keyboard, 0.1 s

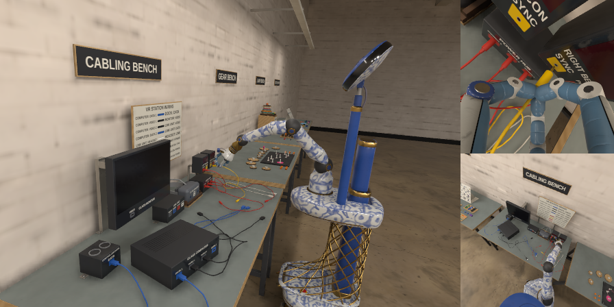R -57 539 1787, -61 76 21, 5 -23 97, 0, tips 0 -9 133, 5 3 131, -8 5 134. Base. Camera 702, 1 24 97, 100 -6 0

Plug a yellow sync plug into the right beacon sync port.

> a1 w1 z17 thumb 0 2 -2 index -2 -1 -3 middle 2 -1 -3
